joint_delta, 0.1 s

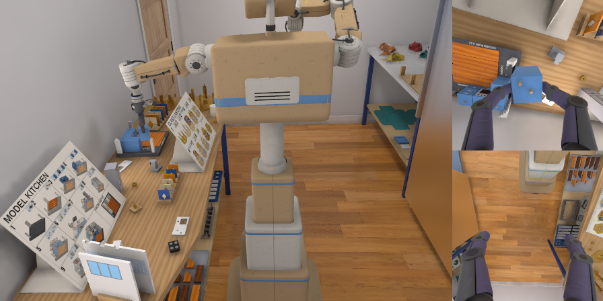R joints 115 10 -101 90 -84 25 79, 392 -120 398, 0 0 -100, 0 100 0, 126, tips 0 -74 146, 0 74 147. L joints 14 78 -18 70 -83 -10 87, 251 637 189, 0 0 -100, -97 -24 0, 42, tips 0 29 146, 0 -29 146. Torso joints 752. Base. Camera -1370 38 959, 87 10 -49, 8 -99 -7

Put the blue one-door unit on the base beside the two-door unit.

R500502501503500499501500 L496502502504501502502485t500478493i500533489 B532504500
